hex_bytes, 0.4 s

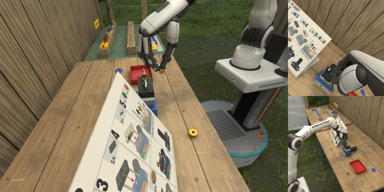R 38 227 448, 1 100 -1, -98 0 -18, 6, tips 22 53 176, 30 77 177, 6 83 178, -18 75 172, -39 78 155. Camera 439, -3 63 78, 100 6 0

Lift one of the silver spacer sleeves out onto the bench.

68D55798A7F57F5801FFF800800800800800800800800800800800800800800800
